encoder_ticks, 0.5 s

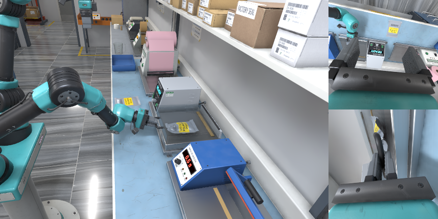R joints -15 56 103 -144 63 55, 778 -19 944, 94 -22 -27, -27 0 -96, 11. L joints -29 10 76 -18 103 26, 477 229 1390, 0 0 -100, 0 100 0, 94. Camera 590 -902 1605, 22 82 -54, 97 -22 6
1879,2689,3225,413,2767,2669,11,1719,2161,2915,1843,3222,2346,94

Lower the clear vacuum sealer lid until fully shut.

1884,2710,3212,424,2754,2668,8,1720,2162,2914,1843,3222,2345,94
